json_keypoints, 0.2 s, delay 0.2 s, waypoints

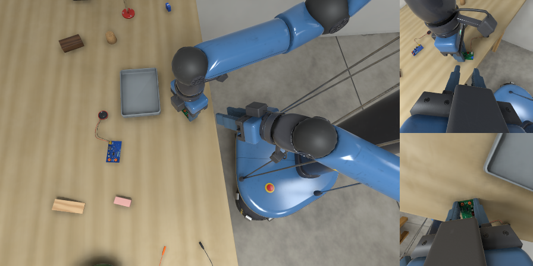R 504 -2 13, 0 0 -100, 64 -76 0, 34. L 407 42 95, 62 -43 -65, -74 -60 -31, 30. Camera 502 280 650, -5 -32 -95, -100 -4 7
{"right": {"points": [504.6, -1.1, 133.0, 486.6, 19.1, 13.0, 521.4, -22.1, 13.0]}, "left": {"points": [332.0, 93.5, 173.4, 388.2, 27.0, 87.1, 425.4, 57.4, 102.6]}}

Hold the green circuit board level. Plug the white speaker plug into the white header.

{"right": {"points": [504.1, -1.7, 131.6, 480.6, 24.9, 11.7, 525.8, -28.5, 11.4]}, "left": {"points": [331.3, 93.1, 173.1, 388.0, 26.4, 87.2, 425.0, 56.8, 102.8]}}
